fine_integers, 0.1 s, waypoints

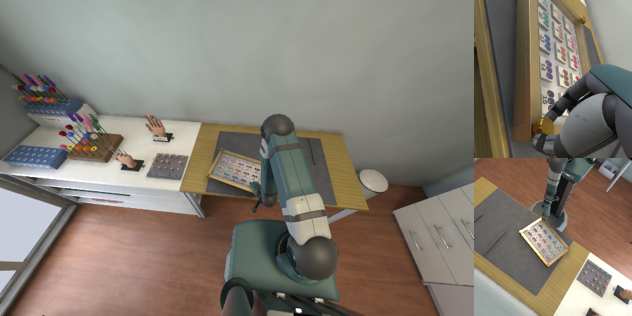R 393 100 63, 16 -22 -96, 80 60 0, 9, tips 15 30 124, 16 63 125, 7 45 63. Base. Camera 11 181 967, 56 6 -83, 11 -99 0
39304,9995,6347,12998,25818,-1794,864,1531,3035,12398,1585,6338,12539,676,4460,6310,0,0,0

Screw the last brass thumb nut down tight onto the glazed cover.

39366,9930,6106,14995,25737,-1433,0,1625,4101,12114,1723,5276,12247,676,4463,6301,17,0,-2
